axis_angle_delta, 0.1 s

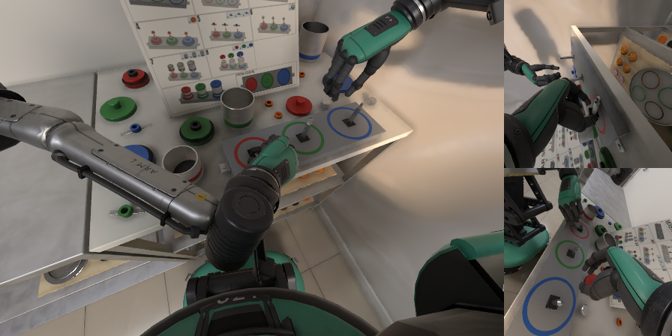R 488 -270 111, 0 0 -100, -10 99 0, 24, tips 15 28 124, 24 66 125, 7 66 125, -10 40 66, -21 39 60. L 374 -71 45, 74 20 -64, -26 97 1, 13, tips 15 -27 124, 15 -66 125, 6 -43 74, -10 -40 66, -21 -39 60. Base. Camera 182 -12 351, 48 -10 -87, -14 -99 4

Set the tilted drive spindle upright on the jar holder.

right gripper: 2.4; thumb: 0.0 0.0 0.0; index: 0.0 0.0 0.0; middle: 0.0 0.0 0.0; ring: 0.0 0.0 0.0; little: 0.0 0.0 0.0
left position: 0.0 0.0 -0.6; rotation: -0.87 0.20 -0.45 0.5; gripper: 1.3; thumb: 0.0 0.0 0.0; index: 0.0 0.0 0.0; middle: 0.0 0.0 -0.1; ring: 0.0 0.0 0.0; little: 0.0 0.0 0.0
base: 0.0 0.0 0.0
